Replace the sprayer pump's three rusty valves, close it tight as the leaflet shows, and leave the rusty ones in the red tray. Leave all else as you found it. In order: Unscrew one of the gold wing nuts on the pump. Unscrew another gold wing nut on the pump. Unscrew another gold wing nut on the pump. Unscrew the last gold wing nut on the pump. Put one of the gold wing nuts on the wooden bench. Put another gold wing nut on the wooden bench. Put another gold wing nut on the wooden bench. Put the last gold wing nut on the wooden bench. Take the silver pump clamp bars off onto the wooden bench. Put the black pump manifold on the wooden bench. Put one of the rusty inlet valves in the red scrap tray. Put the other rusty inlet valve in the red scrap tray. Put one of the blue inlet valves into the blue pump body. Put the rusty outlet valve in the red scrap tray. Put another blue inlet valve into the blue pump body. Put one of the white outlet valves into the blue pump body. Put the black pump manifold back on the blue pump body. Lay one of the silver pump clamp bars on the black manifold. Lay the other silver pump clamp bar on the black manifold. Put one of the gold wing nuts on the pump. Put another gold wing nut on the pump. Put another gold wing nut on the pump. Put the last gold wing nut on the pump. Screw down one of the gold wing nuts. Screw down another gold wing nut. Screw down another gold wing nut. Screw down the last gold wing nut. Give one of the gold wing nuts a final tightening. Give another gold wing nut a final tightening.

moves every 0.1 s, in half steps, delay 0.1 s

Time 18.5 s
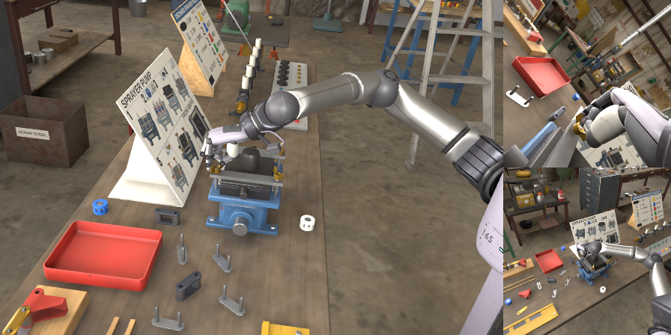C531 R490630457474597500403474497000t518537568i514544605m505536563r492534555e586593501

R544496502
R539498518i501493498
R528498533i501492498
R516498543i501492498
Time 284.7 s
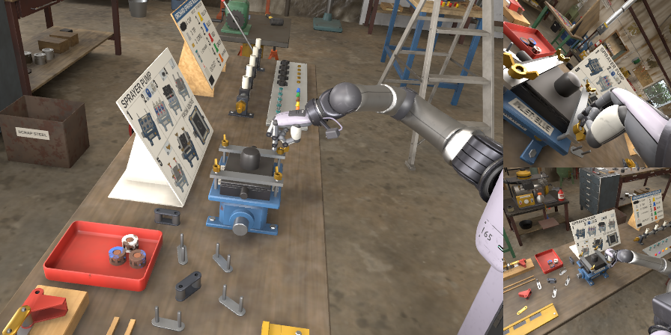C531 R526629486474597505405474517000t518537567i514541605m505536563r492534556e612613530

R522500535i499504501
R533500526i499504501
R540498510i499500500
R542498494i500497499
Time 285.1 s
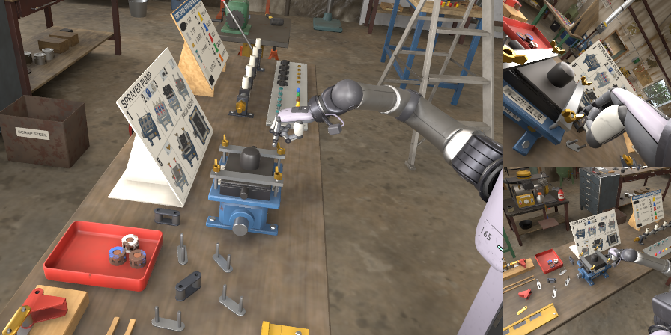C531 R528629491474597505405474517000t518537567i513548607m505536563r492534556e617615532

R537498476i501494498
R526498461i501493498
R512498453i501492498
R496498450i501494498
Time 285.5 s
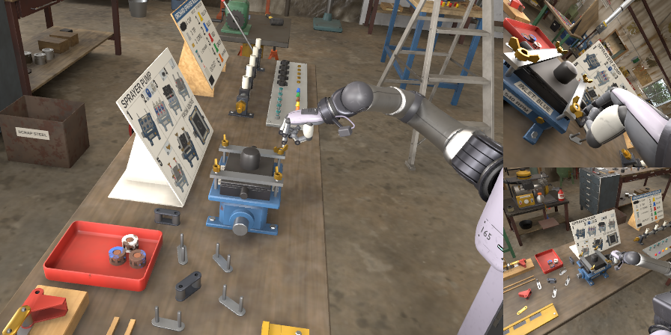C531 R534629489474597505405474518000t518537567i514545606m505536563r492534556e620616533

R482498455
R470500465
R461500478
R458500496i500501500
